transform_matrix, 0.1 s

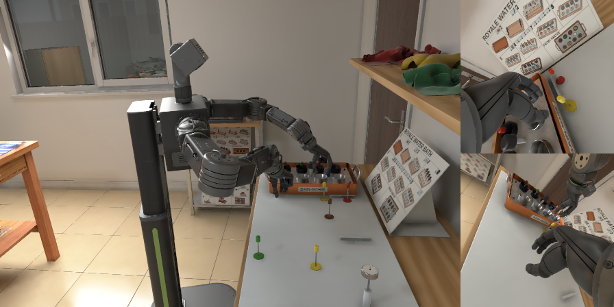R 361 -213 135, 1 0 -100, 73 68 1, 29, tips 12 19 105, 20 60 105, 5 60 105, -8 34 55, -18 33 50. L 582 -53 128, -1 1 -100, -99 11 1, 28, tips 12 -19 105, 20 -59 105, 6 -59 106, -8 -34 55, -18 -33 50. Base. Camera 61 -1298 709, 11 93 -35, 99 -14 -6
right matrix: -0.682 0.732 0.013 0.361 0.732 0.682 -0.003 -0.213 -0.011 0.007 -1.000 0.135; gripper: 0.029; thumb: 0.012 0.019 0.105; index: 0.020 0.060 0.105; middle: 0.005 0.060 0.105; ring: -0.008 0.034 0.055; little: -0.018 0.033 0.050
left matrix: -0.113 -0.994 -0.010 0.582 -0.994 0.113 0.007 -0.053 -0.006 0.010 -1.000 0.128; gripper: 0.028; thumb: 0.012 -0.019 0.105; index: 0.020 -0.059 0.105; middle: 0.006 -0.059 0.106; ring: -0.008 -0.034 0.055; little: -0.018 -0.033 0.050
base: 0.000 0.000 0.000

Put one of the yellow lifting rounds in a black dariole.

right matrix: -0.725 0.688 0.004 0.320 0.688 0.725 -0.005 -0.273 -0.006 0.000 -1.000 0.132; gripper: 0.028; thumb: 0.013 0.019 0.105; little: -0.018 0.033 0.049
left matrix: -0.114 -0.993 -0.004 0.581 -0.993 0.114 0.000 -0.083 0.000 0.004 -1.000 0.126; gripper: 0.027
base: 0.000 0.000 -0.001
